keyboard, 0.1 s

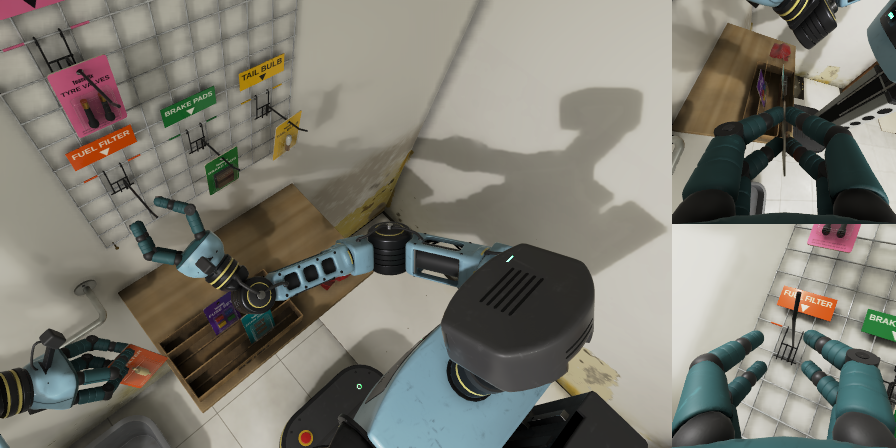R -214 660 372, -79 -45 42, 59 -36 72, 38, tips 19 -27 131, 19 27 131, -19 27 131, -19 -27 131. L -240 763 159, 67 60 43, 69 -29 -67, 0, tips 19 6 130, 19 -6 130, -19 -6 130, -19 6 130. Base. Camera 1818, 12 86 50, 99 -14 0

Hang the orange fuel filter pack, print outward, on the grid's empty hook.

R> d15 f2 w4 k1 l1 L> d5 r12 w10 l1
